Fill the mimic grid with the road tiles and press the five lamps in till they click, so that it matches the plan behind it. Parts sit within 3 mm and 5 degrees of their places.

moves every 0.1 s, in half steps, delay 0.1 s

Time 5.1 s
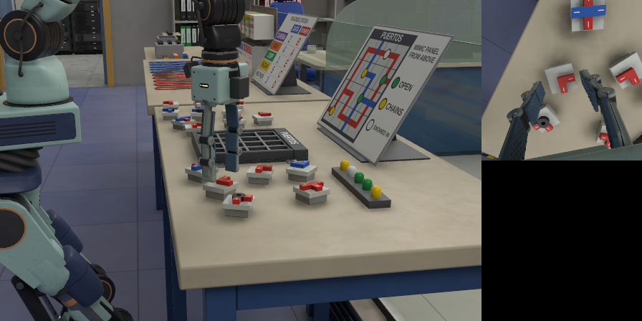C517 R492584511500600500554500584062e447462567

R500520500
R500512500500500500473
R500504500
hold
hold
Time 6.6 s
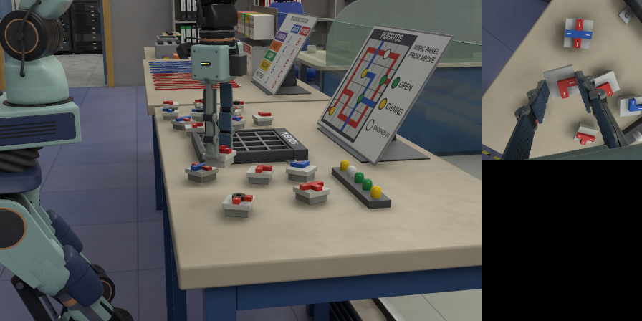C517 R491574522501600500538500593046e440455571

R490496613501460502500e461476545
R488500617501462502500
R488500617501462502500
R490500606500464500500
R490502596500468500500
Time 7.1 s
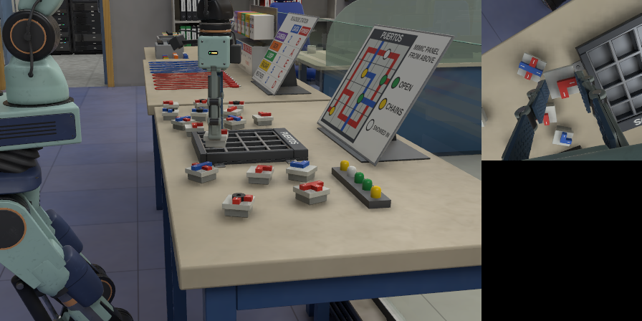C517 R489574553500600500502500600046e428449583

R492506582501474502500
R495512559503482500500
R498514537503490500500
R497512520
R499508508
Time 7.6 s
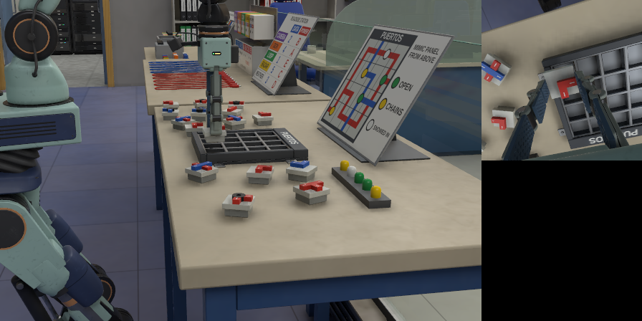C517 R488576570500600500484500599046e425447587

R500502503
hold
hold
R503508500
R505516504
R505520504
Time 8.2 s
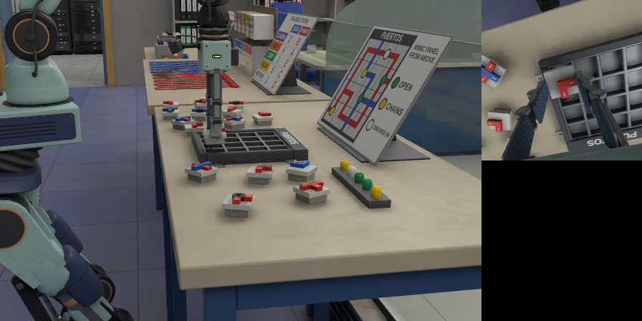C517 R488578571500600500484500599046e426448587

R503522500
R500522500
R500522500
R500518500
R500516500
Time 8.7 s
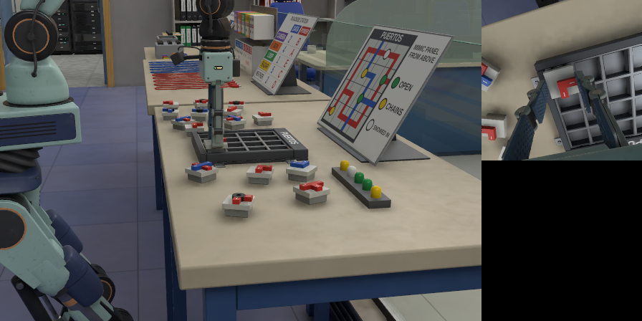C517 R488584572500600500484500599046e430450588

R500512500
R500506500
R500502500
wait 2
R500502500500500500510
hold
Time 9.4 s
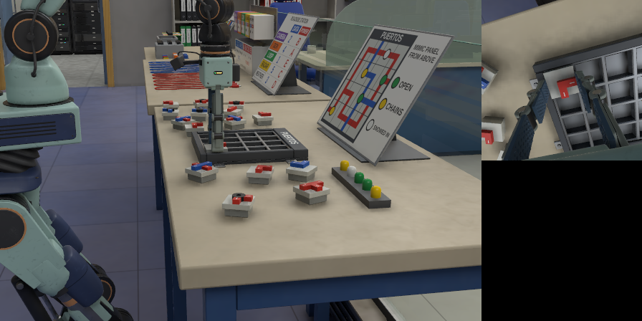C517 R488586572500600500484500599046e432451588

hold
hold
R500490500
R500476497
R503466480500504500500
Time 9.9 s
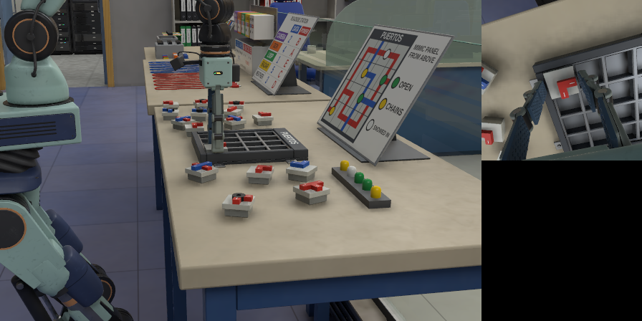C517 R488585572500600500484500599056e431450588

R508466451500508500500
R516474418500510500506
R519486393500514500500
R521498381500516500500
R519502380500516500500
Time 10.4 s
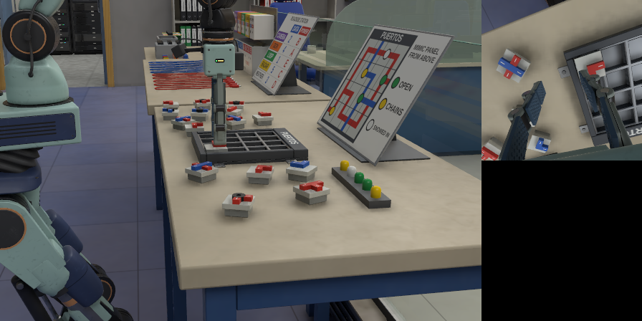C517 R491578555500600500492500600062e431450583

R521500379500516500500
R521500379499516498500
R521500379499516498500
R519500380499516498500
R519502383497516500500
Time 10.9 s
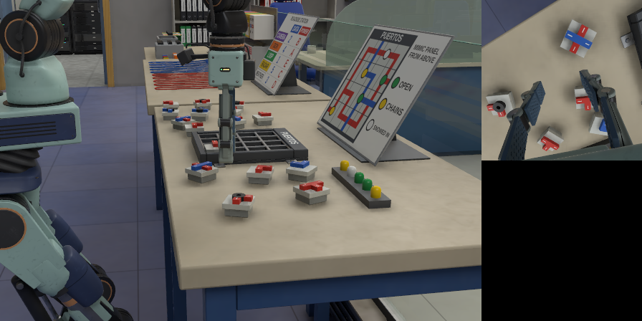C517 R496578521500600501507499600062e442458569

R520506387499516498500
R518512401499514498500e535546451
R512518423499510498500
R510522450499506498500
R505520471
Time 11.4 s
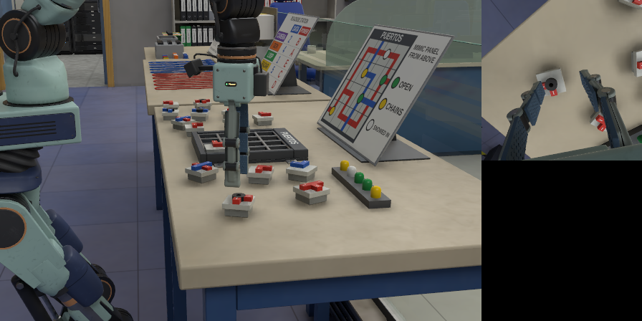C517 R500580493500600501520499598062e452470554

R502512486
hold
hold
R500500500
hold
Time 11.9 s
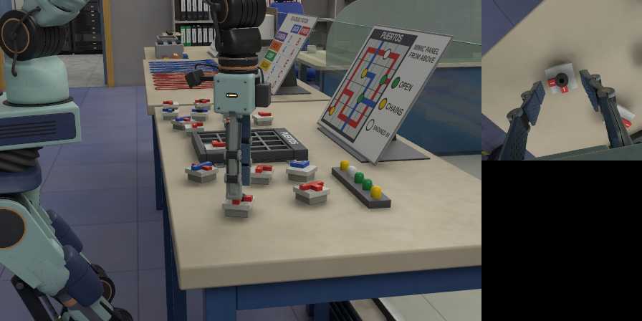C517 R500583489501600500521500598062e453473551

R500504500
R500510500498500501500
R500516500
R501520502
R500516500
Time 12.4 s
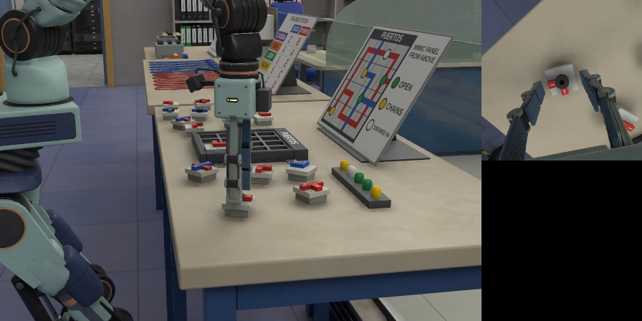C517 R500586489500600500521500598062e454474551

R500510500
R500504500500500500473
R500502500
hold
hold
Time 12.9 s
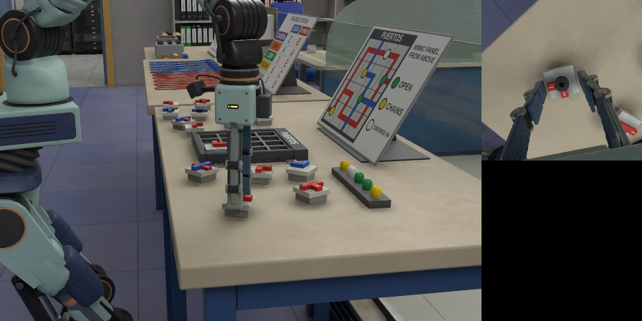C517 R500588489500600500521500598049e455475551

hold
hold
hold
hold
R498492501
R498478501
